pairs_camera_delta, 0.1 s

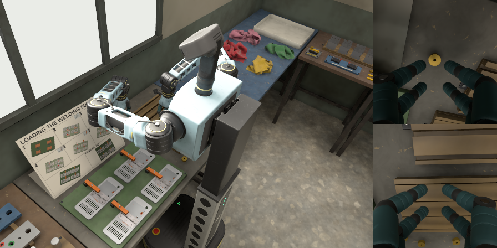R -106 -51 1531, -10 71 70, 58 -53 62, 19, tips 19 -18 131, 19 18 131, -19 18 131, -19 -18 131. L -337 -37 1514, -10 71 70, 33 -64 69, 24, tips 19 20 131, 19 -20 131, -19 -20 131, -19 20 131. Base. Camera 1139, 10 -70 -70

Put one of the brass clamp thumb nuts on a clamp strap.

R: position x=+0 y=+0 z=+0 rotation rx=+0.1 ry=+0.0 rz=+0.0 grip=+1 thumb thumb_x=+0 thumb_y=+1 thumb_z=+0 index index_x=+0 index_y=-1 index_z=+0 middle middle_x=+0 middle_y=+0 middle_z=+0 ring ring_x=+0 ring_y=+0 ring_z=+0 | L: position x=-4 y=+30 z=+30 rotation rx=+0.4 ry=+0.0 rz=+0.1 grip=+1 index index_x=+0 index_y=+0 index_z=+0 middle middle_x=+0 middle_y=+0 middle_z=+0 ring ring_x=+0 ring_y=+1 ring_z=+0 | base forward=+0 left=+0 turn_left=+0.0
